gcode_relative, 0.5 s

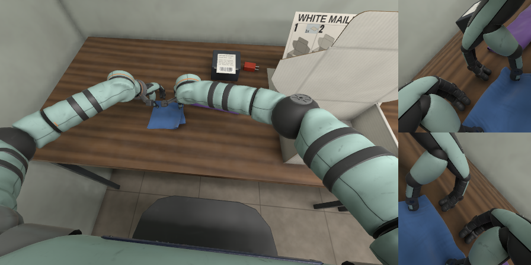R 556 140 14, -2 12 -99, 95 32 2, 36, tips 13 15 104, 18 64 105, 3 64 105. L 552 218 17, -1 -13 -99, -96 27 -2, 36, tips 13 -15 104, 18 -64 105, 4 -64 105. Base. Head 6 54. Camera 129 9 566, 47 6 -88, 10 -100 -1

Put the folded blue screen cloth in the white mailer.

T1 G91 G1 X-0.6 Y-0.1 Z0.7 A0.0 B0.0 C0.0 S37.1
T1 M100 (thumb) -0.9 -1.2 0.7
T2 G91 G1 X-0.4 Y-0.6 Z-3.7 A0.0 B0.0 C0.0 S36.4
